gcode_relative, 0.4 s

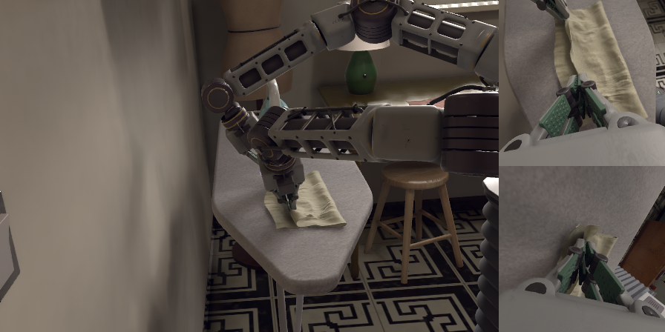R 537 -506 919, -53 5 -85, -85 7 53, 3. L 547 -312 926, -18 -56 -81, -98 8 17, 2. Camera 763 789 1415, -12 -93 -34, -99 15 -7

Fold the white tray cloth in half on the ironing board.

T1 G91 G1 X0.4 Y-1.2 Z0.5 A0.0 B0.0 C0.0 S0.0
T2 G91 G1 X0.4 Y-0.2 Z-0.2 A0.0 B0.0 C0.0 S0.0
